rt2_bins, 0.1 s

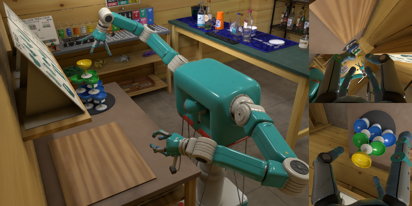R 433 -589 346, 37 -27 -89, 55 83 -2, 100, tips 0 -57 123, 96 0 109, 0 56 123, -94 0 110. L 440 214 211, 39 -88 -28, 91 41 -2, 36, tips 0 24 123, 25 0 123, 0 -25 123, -25 0 123. Base. Camera 802 993 871, -37 -79 -49, -89 45 -5

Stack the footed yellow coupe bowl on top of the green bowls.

0 116 128 131 128 127 127 53 128 128 128 128 128 128 128 128 128 128 128 128 128 128 128 128 128 128 182 128 128 128 128 128 128 128 128 128 128 128 128 128 128 128
